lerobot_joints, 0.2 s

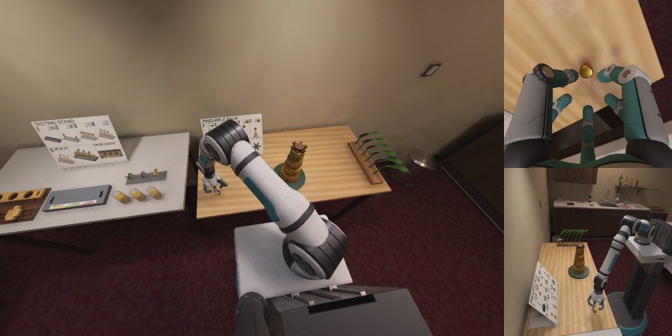R joints -36 63 87 0 29 -53, 516 337 856, 0 0 -100, 1 100 0, 55, tips 0 -36 147, 34 -11 146, 21 29 147, -21 29 146, -34 -11 146. Torso joints 852. Base. Camera 13 180 1785, 55 -8 -83, -14 -99 0
{"j1.pos": -36.3, "j2.pos": 63.3, "j3.pos": 87.4, "j4.pos": 0.4, "j5.pos": 29.2, "j6.pos": -53.2, "grip.pos": 35, "thumb_x.pos": 0.0, "thumb_y.pos": -35.9, "thumb_z.pos": 146.9, "index_x.pos": 33.9, "index_y.pos": -10.8, "index_z.pos": 146.5, "middle_x.pos": 21.0, "middle_y.pos": 28.6, "middle_z.pos": 146.5, "ring_x.pos": -20.7, "ring_y.pos": 28.6, "ring_z.pos": 146.1, "little_x.pos": -33.8, "little_y.pos": -10.7, "little_z.pos": 146.3, "t1.pos": 851.9, "forward.pos": 0.0, "left.pos": 0.0, "turn_left.pos": 0.0}

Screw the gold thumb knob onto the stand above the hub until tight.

{"j1.pos": -36.2, "j2.pos": 63.8, "j3.pos": 87.3, "j4.pos": 0.4, "j5.pos": 28.8, "j6.pos": -53.3, "grip.pos": 35, "thumb_x.pos": 0.0, "thumb_y.pos": -36.2, "thumb_z.pos": 147.0, "index_x.pos": 34.6, "index_y.pos": -10.6, "index_z.pos": 146.4, "middle_x.pos": 20.8, "middle_y.pos": 29.0, "middle_z.pos": 146.2, "ring_x.pos": -21.0, "ring_y.pos": 28.9, "ring_z.pos": 146.2, "little_x.pos": -34.3, "little_y.pos": -10.8, "little_z.pos": 146.3, "t1.pos": 851.8, "forward.pos": 0.0, "left.pos": 0.0, "turn_left.pos": 0.0}
